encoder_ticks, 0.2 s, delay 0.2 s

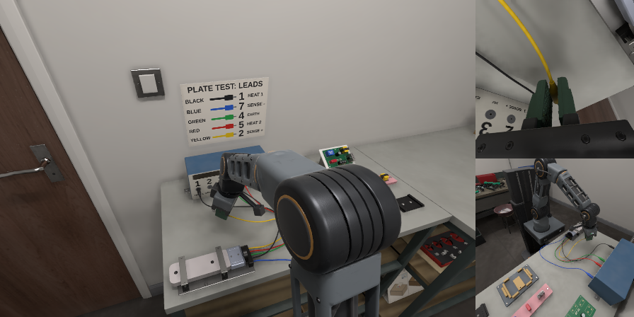R joints -6 12 110 13 51 -58, 486 80 72, 12 19 -97, -83 56 1, 12. Torso joints 389. Base. Camera 26 146 586, 80 -19 -56, -24 -97 0
1976,2184,3297,2198,2626,1392,12,389,0,0,2048

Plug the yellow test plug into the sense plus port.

1939,2255,3197,2098,2603,1845,0,389,0,0,2048
